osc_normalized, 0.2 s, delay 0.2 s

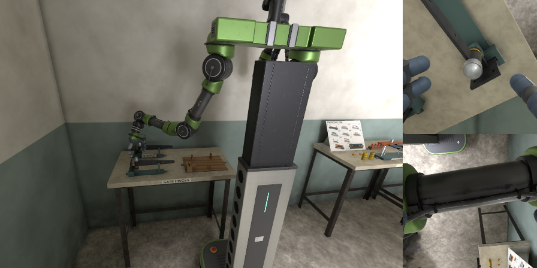R 271 -206 1624, 0 0 -100, 100 0 0, 126, tips 0 -75 146, 12 74 147, -12 74 147. L 344 664 1010, 5 -4 -100, -77 64 -7, 80, tips 0 50 145, 12 -47 145, -12 -47 145. Base. Camera -840 468 1584, 92 -18 -35, -18 -98 5

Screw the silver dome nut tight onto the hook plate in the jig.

[0.000, 0.000, 0.000, 0.000, 0.000, 0.000, -1.00, 0.000, 0.000, 0.000, 0.000, 0.000, 0.000, 0.000, 0.000, 0.000, 0.000, 0.000, 0.000, 0.000, 0.000, 0.000, -0.35, 0.000, 0.000, 0.000, 0.000, 0.000, 0.000, 0.000, 0.000, 0.000, 0.000, 0.000, 0.000]
